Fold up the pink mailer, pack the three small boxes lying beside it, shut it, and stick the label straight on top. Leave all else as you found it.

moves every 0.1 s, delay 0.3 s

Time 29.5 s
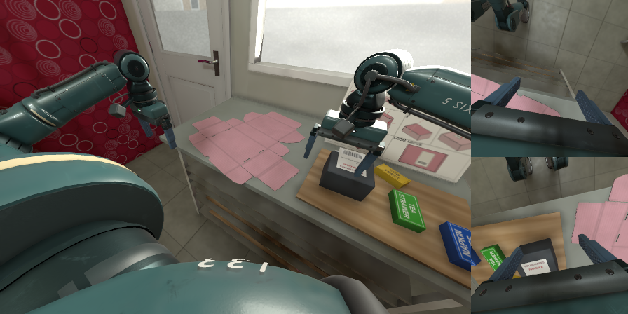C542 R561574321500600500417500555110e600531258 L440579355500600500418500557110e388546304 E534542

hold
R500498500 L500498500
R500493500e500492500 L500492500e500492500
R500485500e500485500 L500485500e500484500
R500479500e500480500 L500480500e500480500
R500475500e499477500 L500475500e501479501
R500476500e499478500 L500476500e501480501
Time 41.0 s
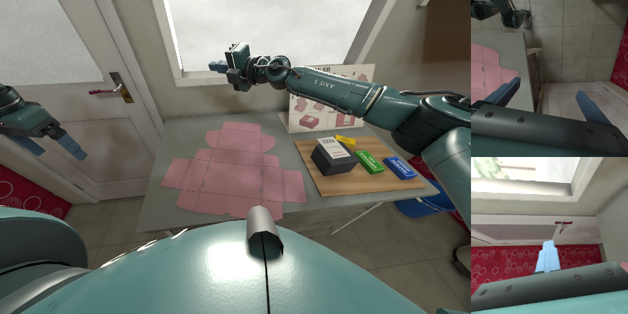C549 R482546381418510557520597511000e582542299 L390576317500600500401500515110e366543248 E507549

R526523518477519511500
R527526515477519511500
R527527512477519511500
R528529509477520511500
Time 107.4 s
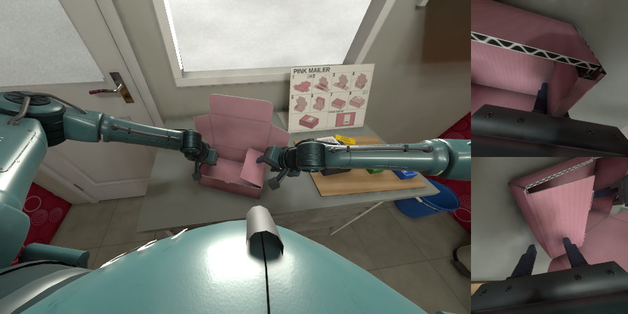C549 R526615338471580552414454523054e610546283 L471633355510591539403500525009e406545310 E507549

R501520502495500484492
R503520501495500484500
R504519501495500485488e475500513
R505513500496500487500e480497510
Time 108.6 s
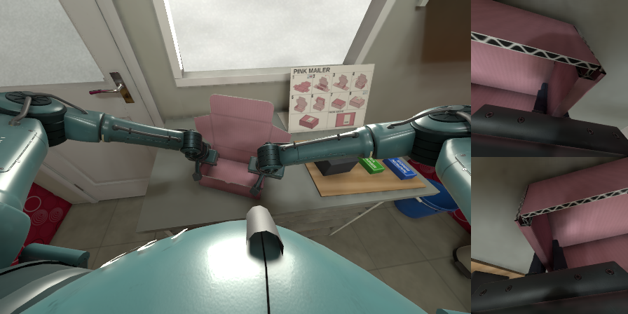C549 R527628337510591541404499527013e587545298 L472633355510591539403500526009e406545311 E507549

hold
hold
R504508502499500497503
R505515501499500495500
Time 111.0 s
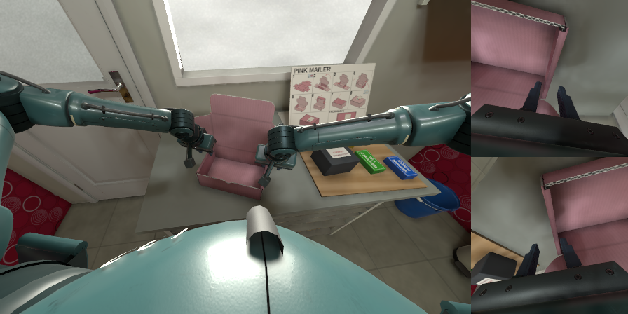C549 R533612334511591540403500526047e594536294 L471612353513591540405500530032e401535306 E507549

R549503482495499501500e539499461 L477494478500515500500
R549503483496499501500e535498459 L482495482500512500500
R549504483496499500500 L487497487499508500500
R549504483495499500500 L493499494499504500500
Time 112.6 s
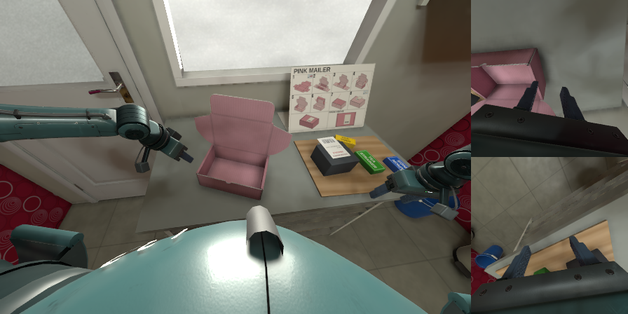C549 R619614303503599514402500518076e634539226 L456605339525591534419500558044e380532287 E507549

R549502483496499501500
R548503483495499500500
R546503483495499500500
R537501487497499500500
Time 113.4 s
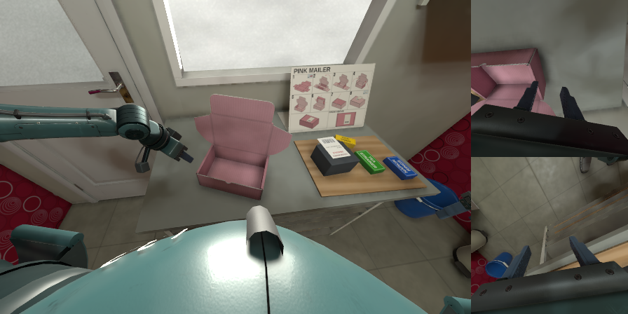C549 R659616288499600501401499516076e634541219 L456605339525591534419500558044e380532287 E507549

hold
hold
hold
R500500499 L500499499
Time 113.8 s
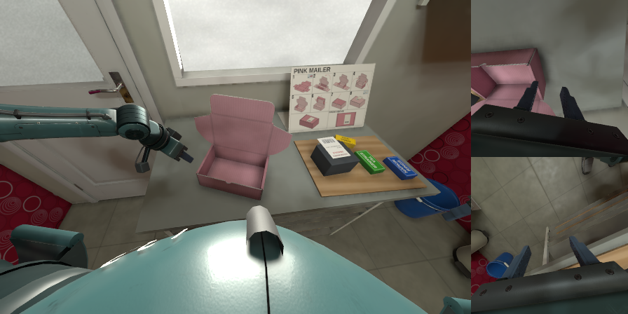C549 R661616288500600501401500515076e634541220 L456605339525591534418500558044e380532287 E507549

L500499498
R501499499
hold
R500500500
hold
B501499502
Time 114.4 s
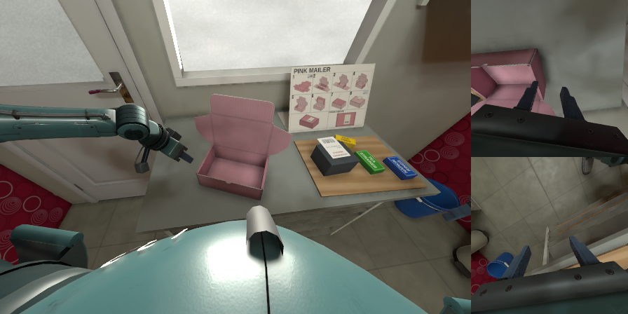C549 R661616287500600501401500515076e634541220 L456605339525591534419500558044e380532286 E507549

B504497513
B508493530
R500501501499500500500 L500500501 B512489546
B516487557
B518486563
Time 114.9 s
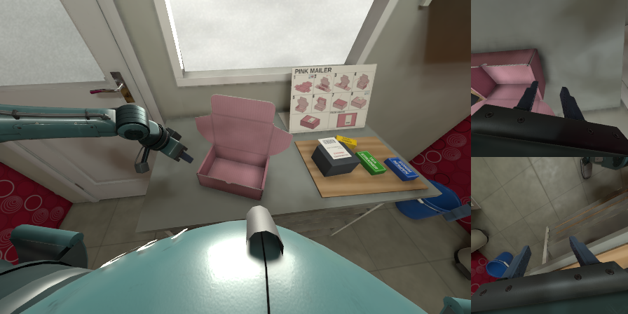C549 R662616287500600501401500515076e634541220 L456604339525591534418500558044e380532287 E507549

B518485564
B517486560
B514488551
B510491538
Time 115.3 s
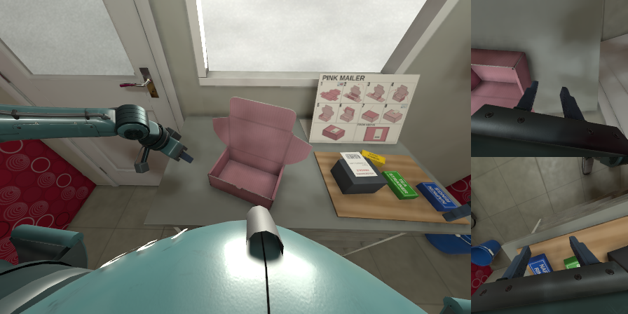C549 R661616287500600500401500515076e634541220 L456604339525591534418500558044e380532286 E507549

B506495521
R500499499
hold
hold
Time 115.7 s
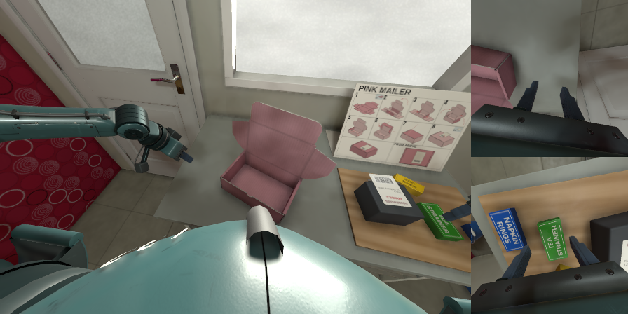C549 R661616287500600500401500515076e634541220 L456604339525591534419500558044e380532286 E507549

hold
hold
R499511500500500500497
R499523500500500500496
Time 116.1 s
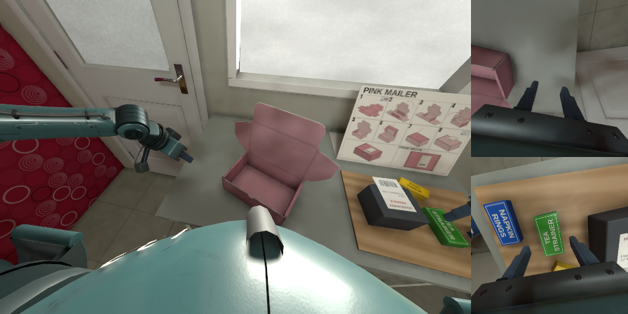C549 R662616287500600500401500515076e634541220 L456604339525591534418500558044e380532286 E507549

R499527500
R500526500500500500497
R500523501
R500519500500500499497
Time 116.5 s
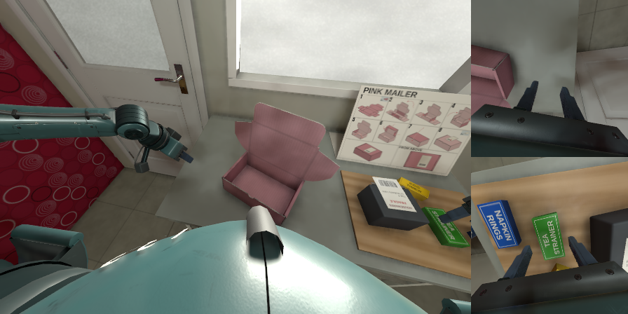C549 R661621287500600500401500515072e634541222 L456604339525591534418500558044e380532286 E507549

R500511500
R500504500500500500497
R500500500
R500500500500500500497
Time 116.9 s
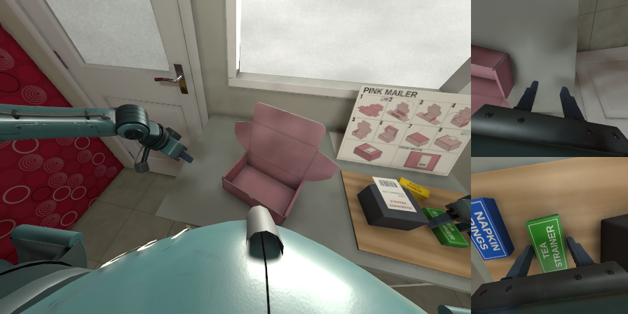C549 R661631287500600500401500515066e634542226 L456604339525591534419500558044e380532286 E507549

hold
R500500500500500500497
hold
R500499500500500500497
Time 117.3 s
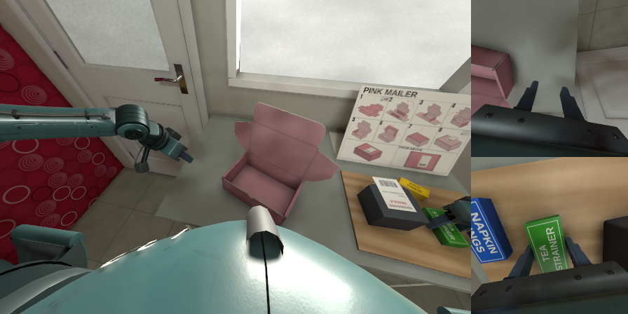C549 R661632287500600500401500515060e634542226 L456604339525591534419500558044e380532286 E507549

hold
hold
hold
hold
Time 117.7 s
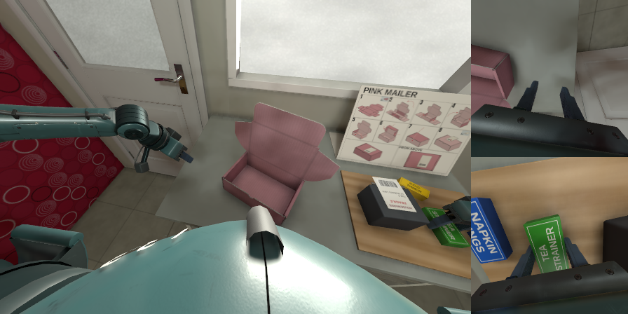C549 R661632287500600500401500515055e634542226 L456604339525591534418500558044e380532286 E507549

hold
R500486500
R500471498
R498460492
R495454485500502500500
R494452478500503500500
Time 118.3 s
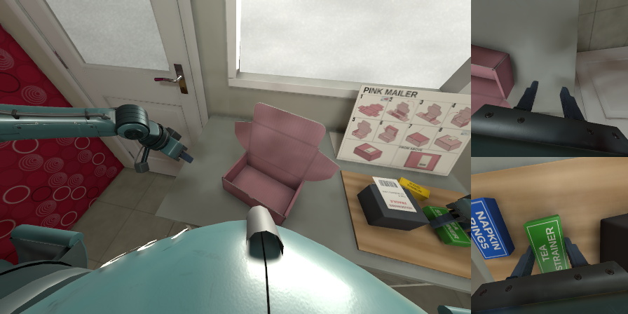C549 R661628287500600500401500515055e634542225 L456604339525591534418500558044e380532286 E507549

R493453474500503501500e493507466
R492454473500502501500
R491455474500502500500
R489455474499503500500
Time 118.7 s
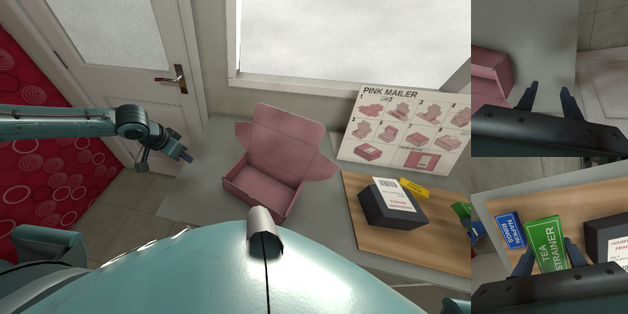C549 R659607280500600500402500518055e633541212 L456604339525591534418500558044e380532286 E507549

R484455476499504501500
R474459481499504501500
R465464487499503501500e496496489
R457472495500503501500e497488491
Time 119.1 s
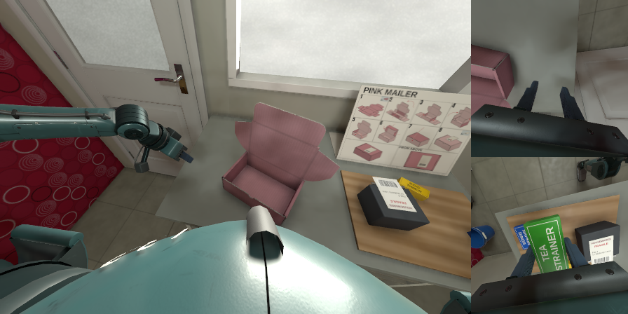C549 R655587268501600500403501522055e629544199 L456604339525591534419500558044e380532286 E507549

R451481502500503501500e499484495
R447490508499503501500
R446496513499503501500
R446499515500503501500
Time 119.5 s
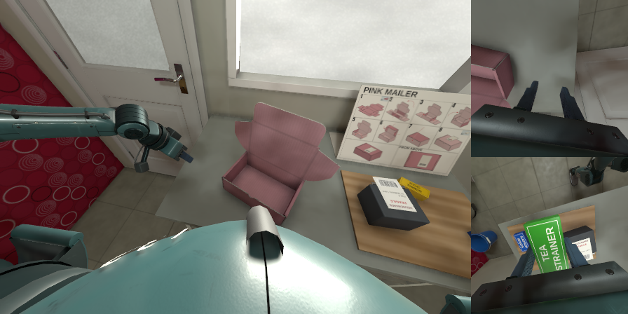C549 R639572264501600501404500527055e627543193 L456604339525591534418500558044e380532286 E507549

R446500516500503501500
R445501516500503502500
R445501516500502502500
R446501515500502501500
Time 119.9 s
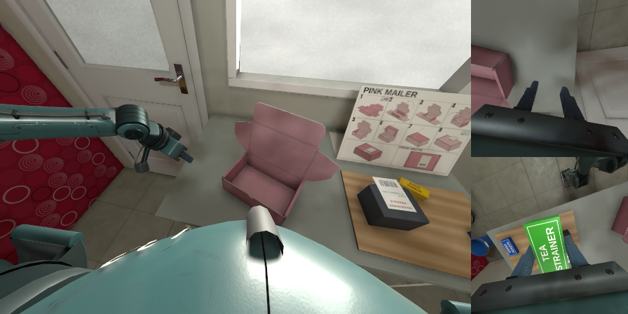C549 R616571269501600500405501532055e629539197 L456604339525591534418500558044e380532286 E507549

R445501515500503501500
R445501515499503502500
R446501515499502502500e498494562
R446500515500502501500
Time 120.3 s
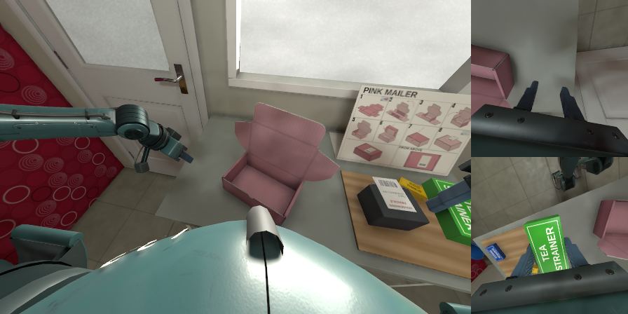C549 R593571275501600500407501536055e633538213 L456604339525591534418500558044e380532286 E507549

R446500515500503501500
R446500514500503501500
R447500514500503501500
R447500515500503501500e465489559
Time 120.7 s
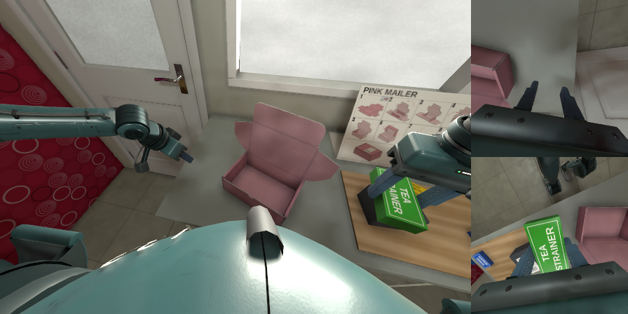C549 R569571282501600500408501540055e633535241 L456604339524591534418500558044e380532286 E507549

R447500515500503501500e461488553
R447500514500502501500
R447500515500502501500
R448502517500503501500
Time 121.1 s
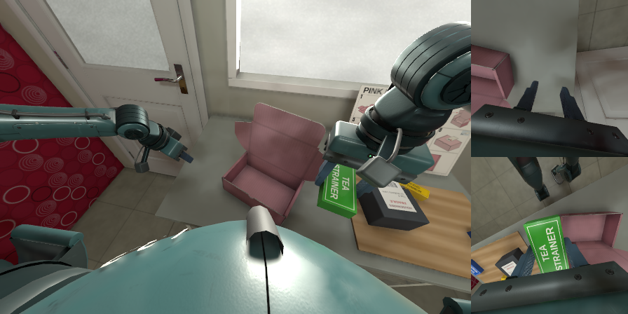C549 R546571289501600500410500544055e620531269 L456604339524591534418500558044e380532286 E507549

R450506518500503500500
R455513523500503501500
R461520528500504501500
R472529533500504501500
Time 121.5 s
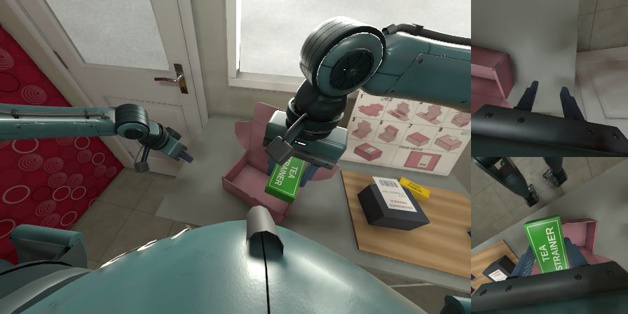C549 R523571295501600500412501548055e600527289 L456604339525591534418500558044e380532286 E507549

R482536535501503501500
R495540536501503500500
R504542535500503500500
R508542534500503501500
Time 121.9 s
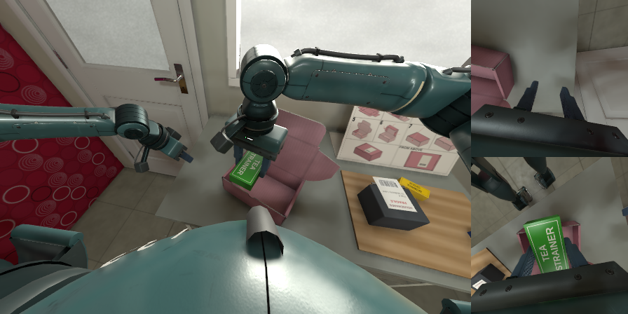C549 R508581308500600499415500552055e584531298 L456604339525591534418500558044e380532286 E507549

R510541532501503500500
R509534526501502500500
R507524519
R505513510
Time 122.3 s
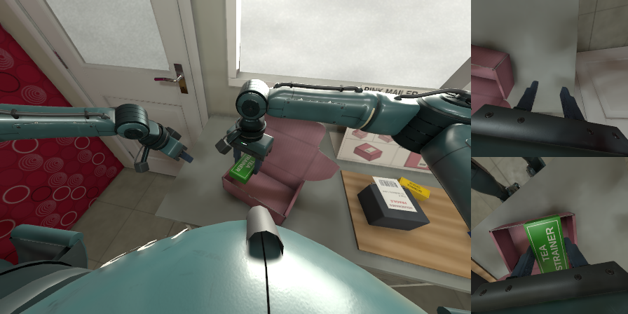C549 R509599323500600499417500556055e581541300 L456604339525591534418500558044e380532286 E507549

R502504504
R501500501500501500500
hold
hold
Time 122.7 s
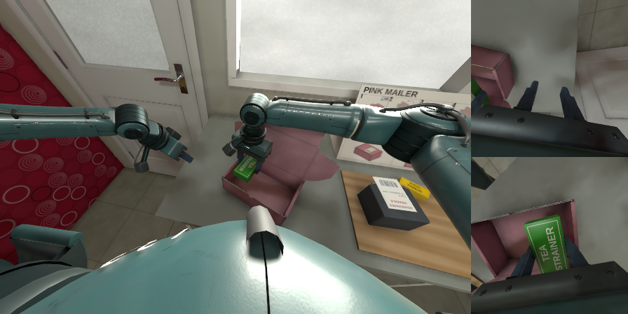C549 R511608329500600500418500557055e580547300 L456604339525591534418500558044e380532286 E507549

hold
R501511504
R503523507
R502534505
R501540502
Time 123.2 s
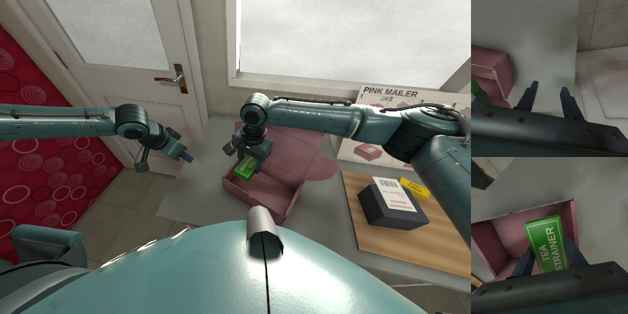C549 R511608330500600500419500558055e580547300 L456604339525591534418500558044e380532286 E507549

R500538500
R500531500
R500522500
R500515500e498504499
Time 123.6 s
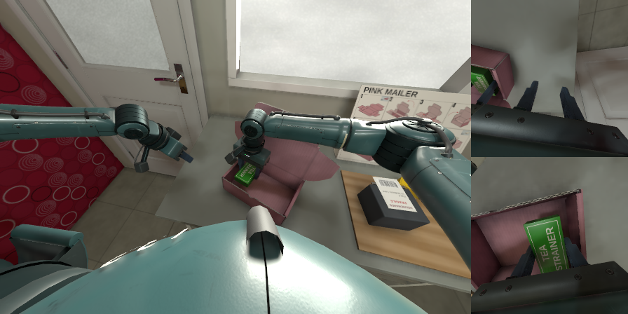C549 R512622332500600499419500558055e579554299 L456604339525591534418500558044e380532286 E507549

R500508500
hold
hold
R500500500500501500507
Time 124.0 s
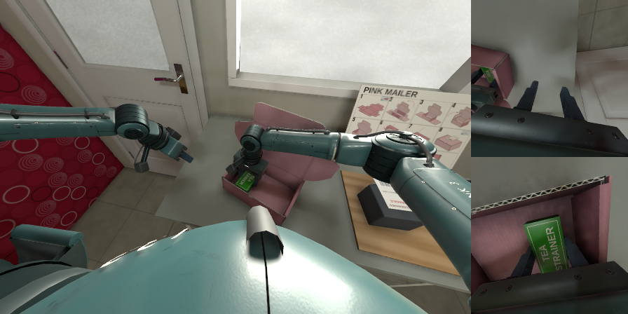C549 R512633331500600500419500558055e577560298 L456604339525591534419500558044e380532286 E507549

hold
hold
hold
R500498500
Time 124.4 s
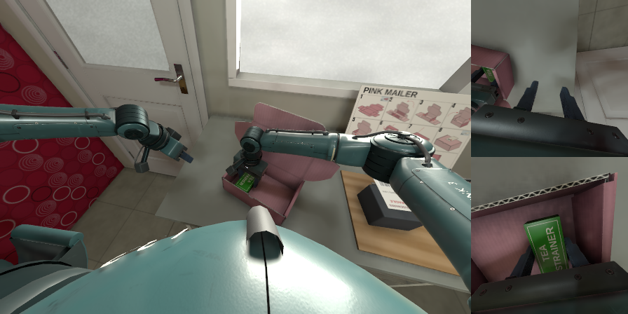C549 R512633332500600500419500558061e577560298 L456604339525591534418500558044e380532286 E507549

R500486500
R500471500
R500458500
R502450498500499500500
R510452488500496500500e517472499
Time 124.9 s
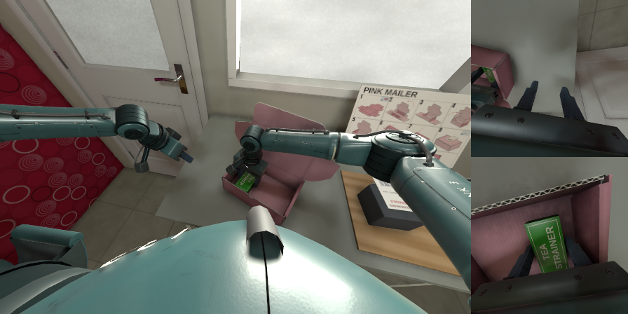C549 R512631332500600500419500559062e577558298 L456604339525591534419500558044e380532286 E507549

R519459478500493500500
R526467470500490500500
R530472466499489500500
R532473465499489499500
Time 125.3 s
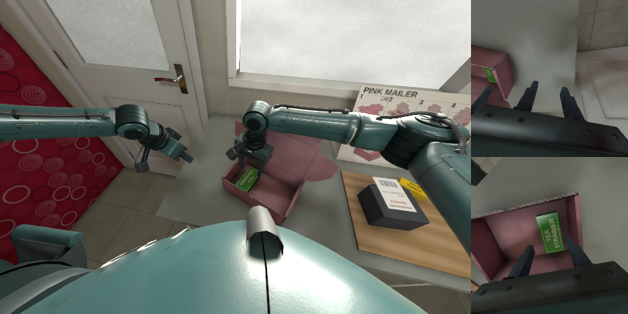C549 R514611329500600500417499556062e583548298 L456604339525591534419500558044e380532286 E507549

R534474465499488499500
R537476468499487500500
R541479472500487500500
R546484476500488500500
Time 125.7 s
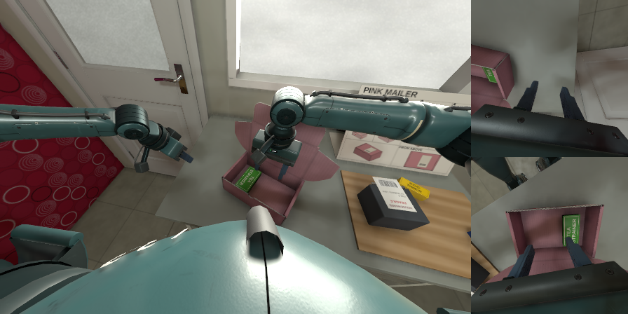C549 R526597315500600500410500543062e598541292 L456604339525591534419500558044e380532286 E507549

R549487480499488500500e538493455
R552492486499487499500
R554496491499487499500
R555498494499488499500
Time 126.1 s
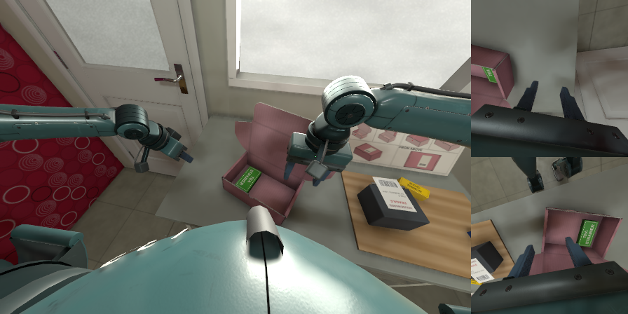C549 R544588303499600501403499525062e615537277 L456604339525591534419500558044e380532286 E507549

R555500496500489500500
R555501497500489500500
R555500497500488499500
R555500497500488499500
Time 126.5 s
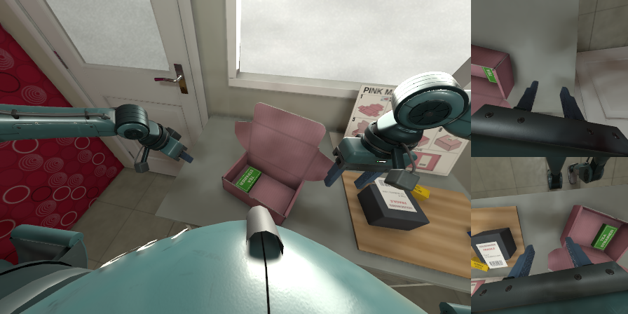C549 R568585298500600500400500506062e629537254 L456604339525591534419500558044e380532286 E507549

R554500497500489499500
R554501497500488499500
R555501498500488499500
R554504501500488499500
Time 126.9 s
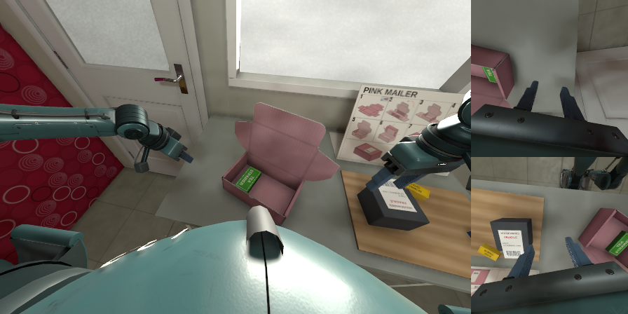C549 R592585296499600500401499489062e634538234 L456604339525591534419500558044e380532286 E507549

R553509505500487499500
R551514511500487499500
R548519516500487499500
R544524521500487499500
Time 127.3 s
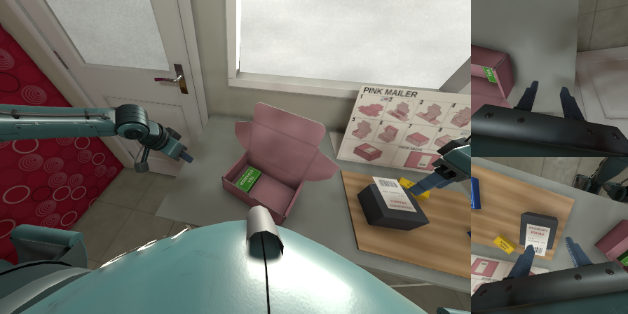C549 R616586296500600500404500471062e634539223 L456604339525591534419500558044e380532286 E507549

R540527525500487500500e500503526
R536530528500488500500e499502531
R533531530501488499500
R532531531501488499500
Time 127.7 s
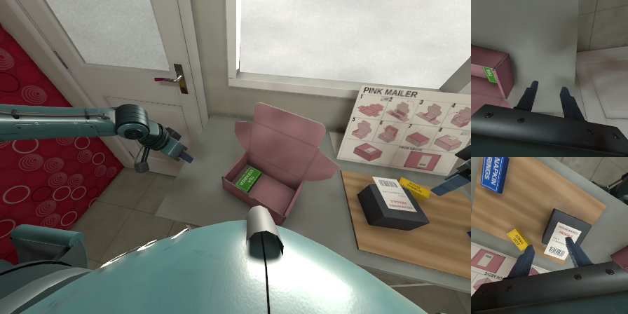C549 R638594302500600499412499453062e634540227 L456604339525591534418500558044e380532286 E507549

R531531530500489499500
R525525525501491499500
R517518519501493499500
R508510511
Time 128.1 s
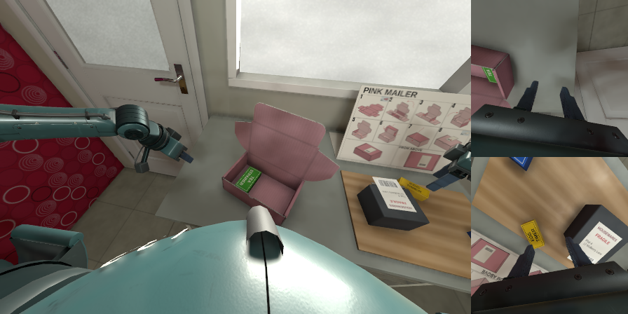C549 R653607314499600499422499438062e632542243 L456604339525591534419500558044e380532286 E507549

hold
hold
hold
hold
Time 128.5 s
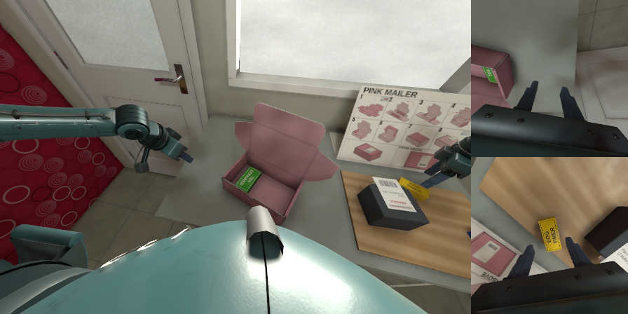C549 R662616322499600500428499431062e628547256 L456604339525591534418500558044e380532286 E507549

hold
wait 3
R498511499500499500497
R498522498500499500496
R498526498
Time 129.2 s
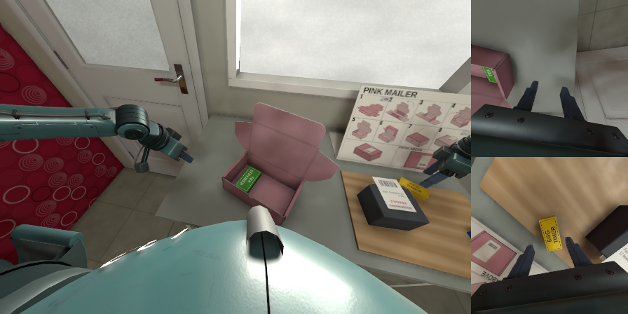C549 R662616322500600500428500431062e628547256 L456604339525591534418500558044e380532286 E507549

R499526499500500500497
R500523499
R500519500500499500497
R500511500
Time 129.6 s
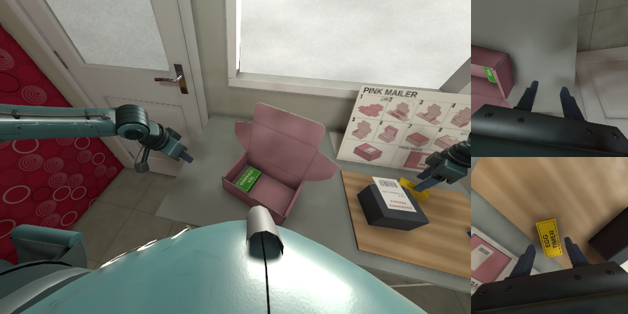C549 R661623321500600500429500430058e627550256 L456604339525591534419500558044e380532286 E507549

R500503501500500500497
R500500500
R500500500500500500497
hold
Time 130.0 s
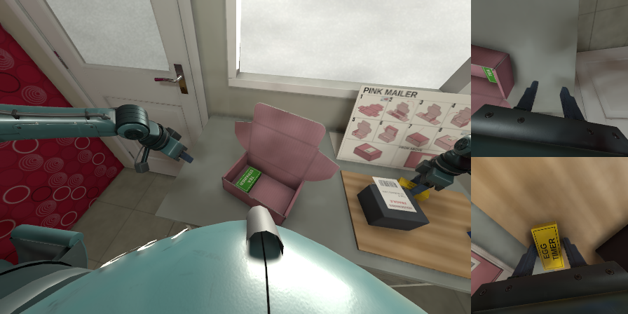C549 R661632321500600500429500429052e625554259 L456604339525591534418500558044e380532286 E507549

R500500500500500500497
hold
R500500500500500500497
hold
